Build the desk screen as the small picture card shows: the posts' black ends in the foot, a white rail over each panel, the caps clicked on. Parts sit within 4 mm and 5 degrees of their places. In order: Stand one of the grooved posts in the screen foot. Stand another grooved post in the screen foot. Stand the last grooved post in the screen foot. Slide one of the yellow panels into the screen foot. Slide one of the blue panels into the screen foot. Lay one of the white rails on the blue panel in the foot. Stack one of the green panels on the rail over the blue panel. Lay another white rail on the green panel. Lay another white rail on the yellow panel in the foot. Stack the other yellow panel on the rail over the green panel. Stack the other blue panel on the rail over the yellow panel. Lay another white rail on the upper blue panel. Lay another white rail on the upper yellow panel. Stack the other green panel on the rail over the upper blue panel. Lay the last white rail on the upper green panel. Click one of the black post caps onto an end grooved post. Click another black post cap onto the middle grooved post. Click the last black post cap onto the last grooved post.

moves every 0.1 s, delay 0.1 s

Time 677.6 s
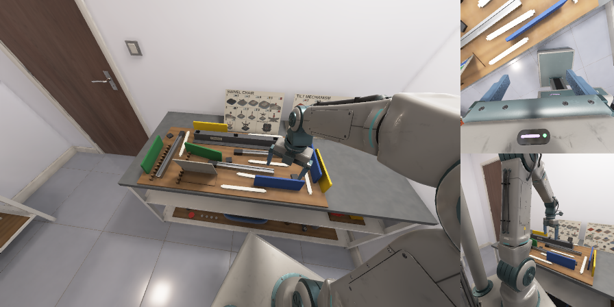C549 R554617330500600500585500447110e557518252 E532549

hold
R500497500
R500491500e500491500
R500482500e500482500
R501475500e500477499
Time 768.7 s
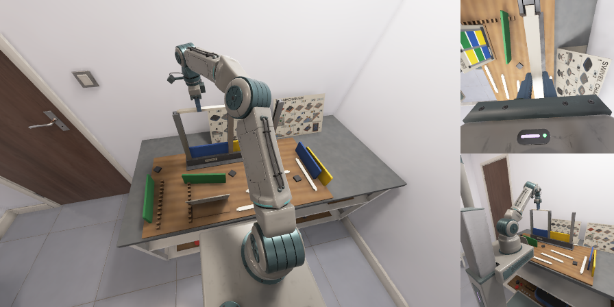C549 R465605408504600501479500598019e516550338 E489549

R500517500
R501525500
R501532500
R500540500
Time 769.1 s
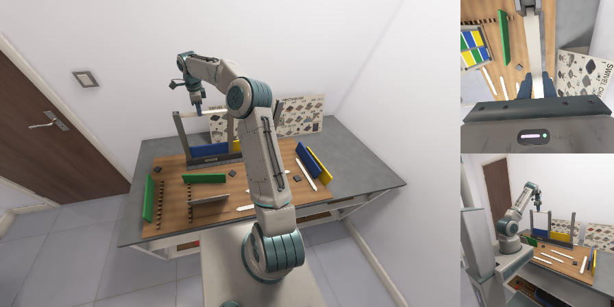C549 R465614408504600501479500598019e517551339 E489549

R500545500
R500547500
R500546500
R500546500
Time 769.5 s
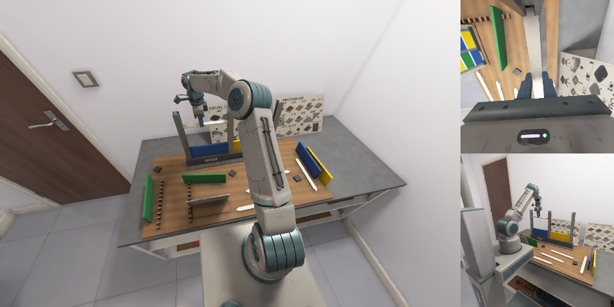C549 R466632408504600501479500598019e517555342 E489549

R500546500
R499544500
R500541500
R500536499
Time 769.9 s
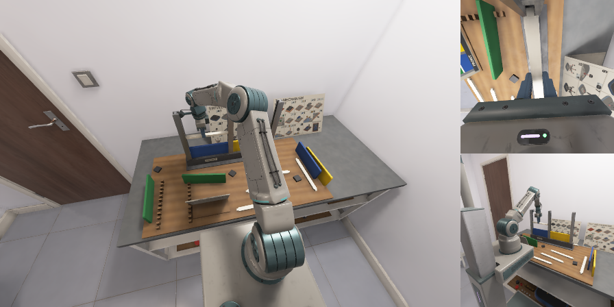C549 R465651408504600501479500598019e516561346 E489549

R500530500
R500524500
R500519500
R500513500
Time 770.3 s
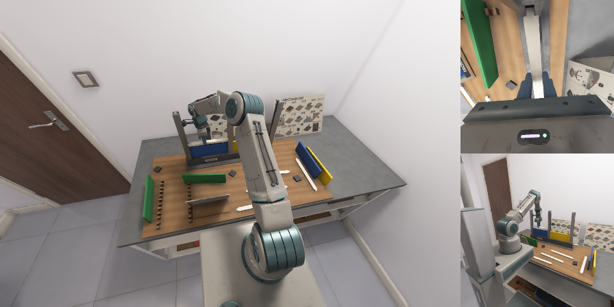C549 R465663408504600501479500598019e515566349 E489549

R500507500
R500504500
hold
R500503500499500501500
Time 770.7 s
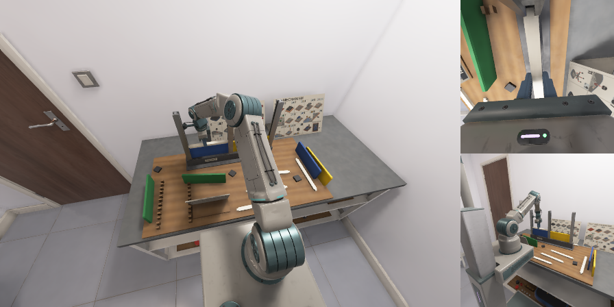C549 R465665409505600501479500598019e514567349 E489549

hold
hold
R500503499500500501517
hold
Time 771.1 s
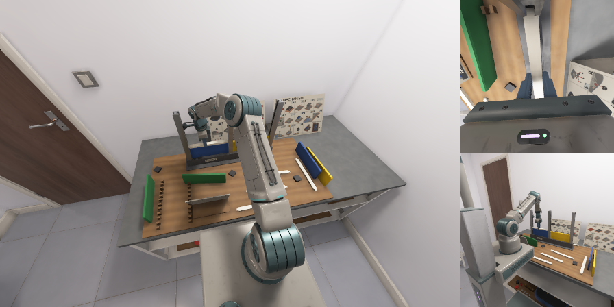C549 R465665409505600501479500598021e514567349 E489549

hold
hold
hold
R500495500
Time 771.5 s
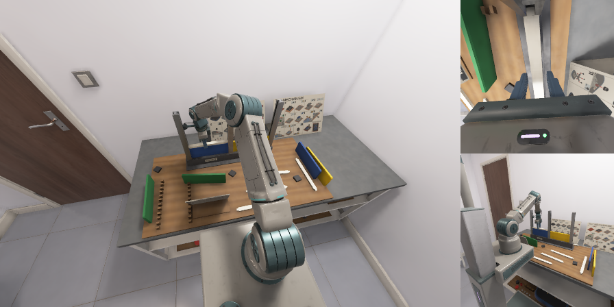C549 R466666408504600501479500598036e515567349 E489549

R500490500
R500482500
R500478500
R500479497
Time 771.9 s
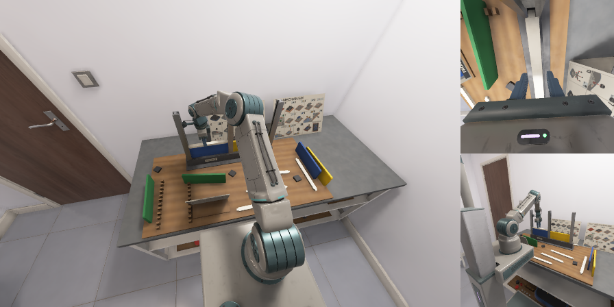C549 R465660408504600501479500598036e515564348 E489549

R499483491500502500500
R498485479499504501500e507482489
R496487468499505501500e507476485
R495492458500506501500e505473481
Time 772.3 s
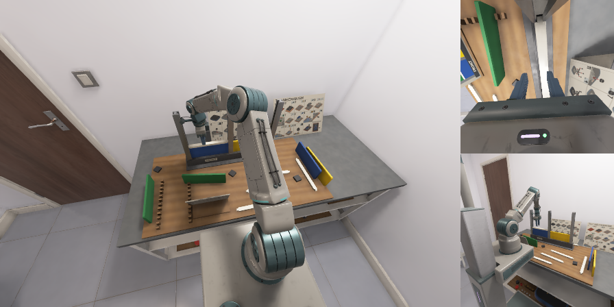C549 R465653401503600500484500599036e518556343 E489549

R493498453500506501500e501473478
R493506450499506501500
R494513451499506501500
R495520456500505501500
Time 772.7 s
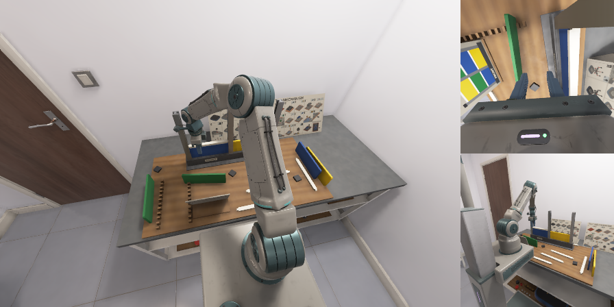C549 R462655381502600500493500600036e517546335 E489549

R495523462500504501500
R496522471
R497520479499501501500
R499516488
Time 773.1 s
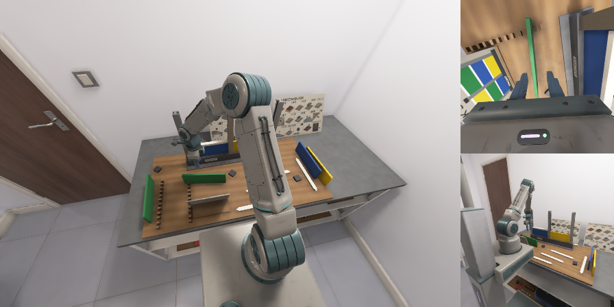C549 R461664368501600500497500600036e514545332 E489549

R500511494
R500505498
hold
hold
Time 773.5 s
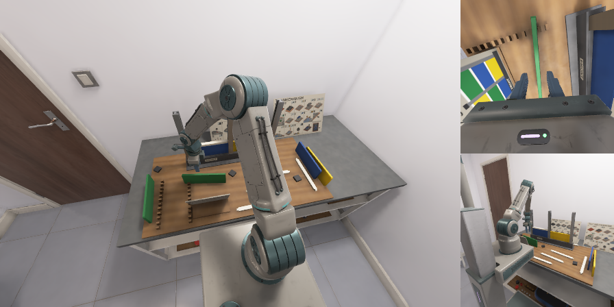C549 R461667367500600500497500600036e513546333 E489549

R500504500
R500511500
R500521501500501500500
R500530501
R501536500
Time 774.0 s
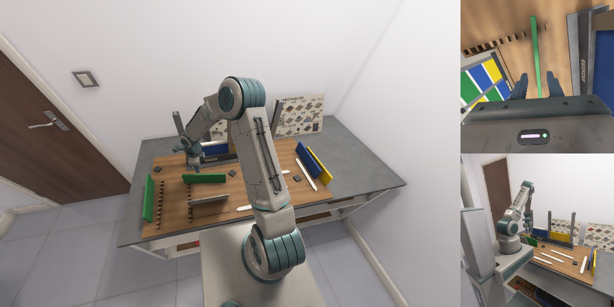C549 R461673367500600500498500600036e510550336 E489549

R500537499500500499500
R500533500
R500528500
R501522501
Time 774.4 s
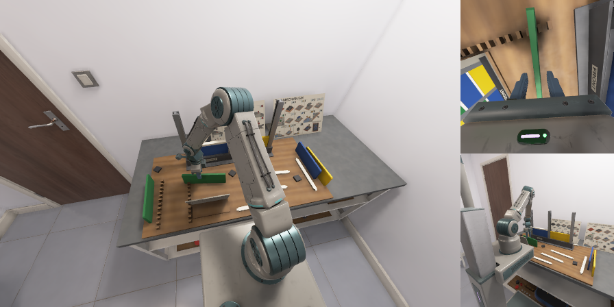C549 R461687367501600500498501600036e504559341 E489549

R501518500
R500512500
R500507500
R500503500
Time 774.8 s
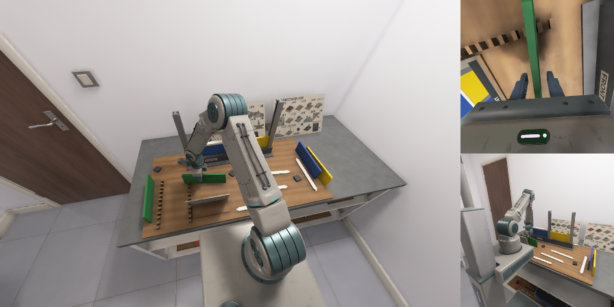C549 R461694367501600500498500600036e502563342 E489549

hold
hold
R500499500500500500464
hold
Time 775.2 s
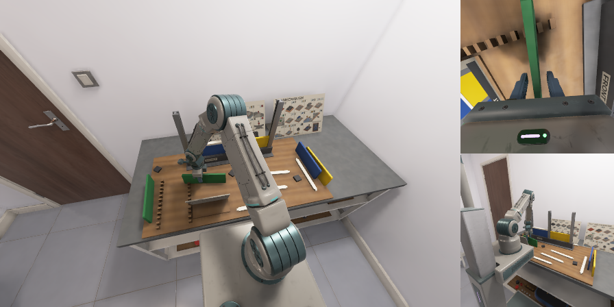C549 R461695367501600500498500600036e502563342 E489549

hold
hold
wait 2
R500496500
R500490500
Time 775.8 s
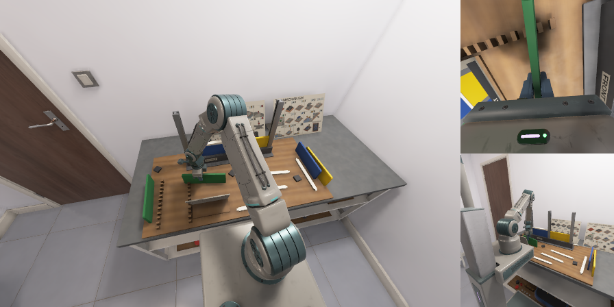C549 R461694367501600500498500600012e502562342 E489549

R501481500
R501472500
R500460500
R500452500
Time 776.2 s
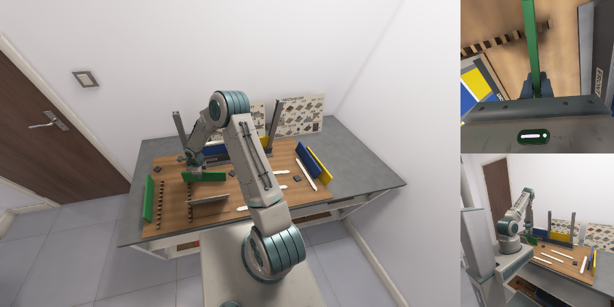C549 R461686367501600500498500600012e506555339 E489549

R500446500
R500444500500500500500
R500443500
R500443499
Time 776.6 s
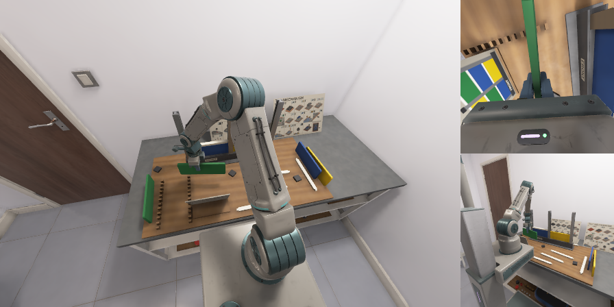C549 R461664367501600500498500600012e514543330 E489549

R500443500
R500443500
R500443500
R500444500
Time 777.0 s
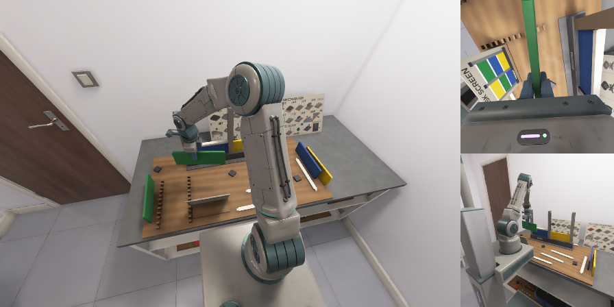C549 R461640366501600500498500600012e520533320 E489549

R500445503
R501448507500499500500
R501449514500498500500e507495494
R502449521500497499500e505500502
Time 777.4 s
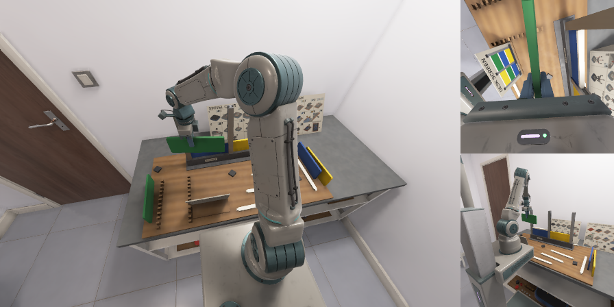C549 R461618368501600500497500600012e523529314 E489549

R503451528500496499500
R503453531500496500500
R505456535500496501500
R507459538501496501500
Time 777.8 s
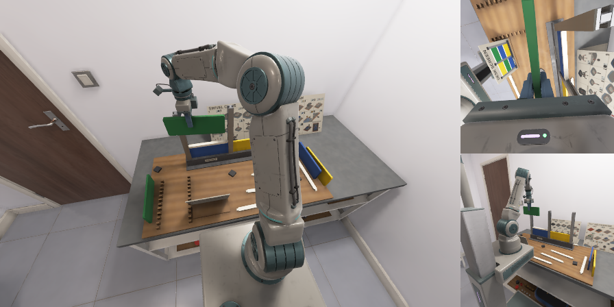C549 R462597379501600500491501600012e523532318 E489549

R507466541501496501500
R506473542500495501500
R506484541500495501500
R506494538501495500500
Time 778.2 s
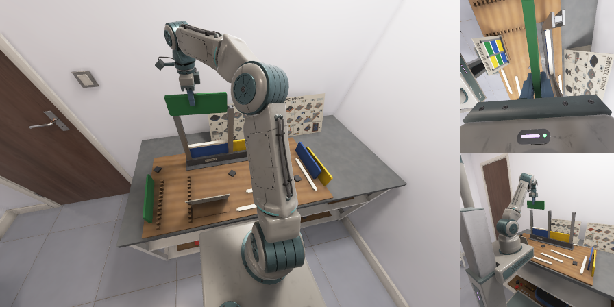C549 R464584396499600499484500599012e518542330 E489549

R505504530501496499500
R503510522501497499500
R501512512
R500509504
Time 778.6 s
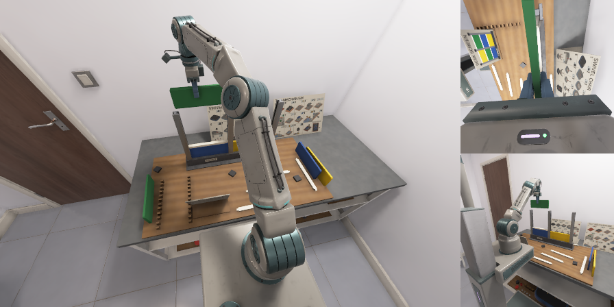C549 R466586407500600500479500598012e514550337 E489549

R500504500
hold
hold
R500503500500500499500
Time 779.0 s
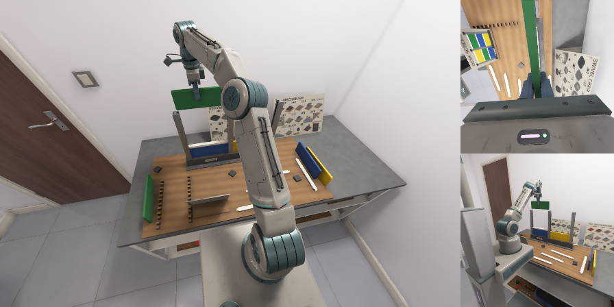C549 R466588408500600501479499598012e514550337 E489549

R500506499
R500509499499500499500
R500510500
R500511500
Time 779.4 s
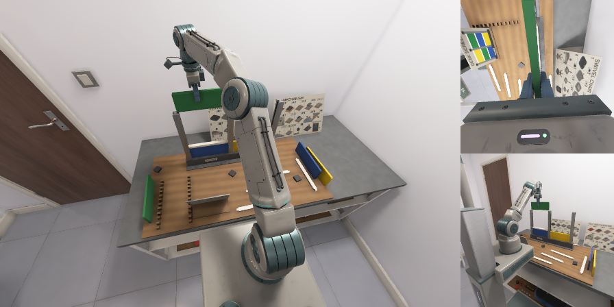C549 R465592408501600500479501598012e514550337 E489549

R500512500
R501515500
R501521500
R500531500
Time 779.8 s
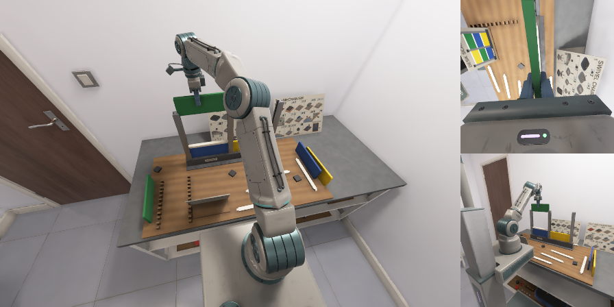C549 R466599408501600500479501598012e516550337 E489549

R500539499
R500545500
R501547500
R500549500
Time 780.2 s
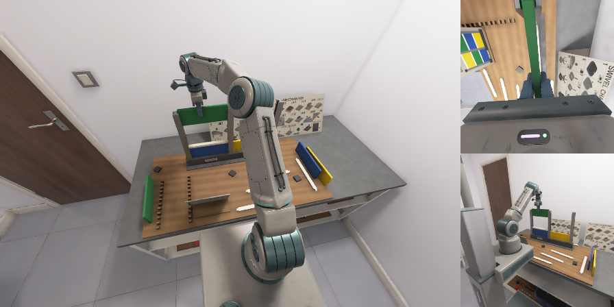C549 R466617408501600500479501598012e518551339 E489549

R500548500e504511510
R500547500
R501544500
R501539499
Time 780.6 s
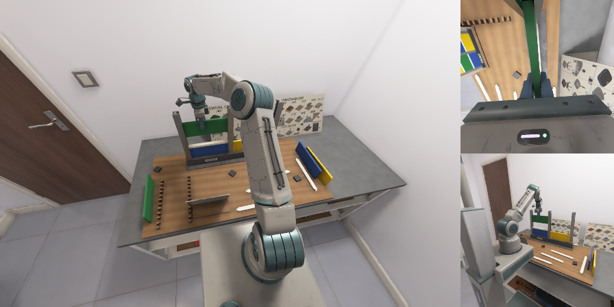C549 R466637408501600500479501598012e519556343 E489549

R500533499
R500526500
R500520500
R500513500
